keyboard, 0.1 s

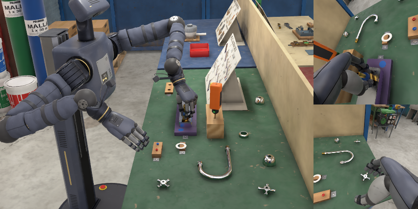R -108 664 1124, 32 86 39, 77 0 -64, 70, tips 15 4 125, 21 89 125, 4 89 125, -13 89 121, -27 90 109. L 83 771 1484, 0 100 1, -55 -1 83, 15, tips 18 -32 123, 24 -61 125, 7 -63 125, -9 -41 57, -21 -41 52. Base. Camera 838, -2 43 90, 100 6 0

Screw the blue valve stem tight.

L> e7 x15
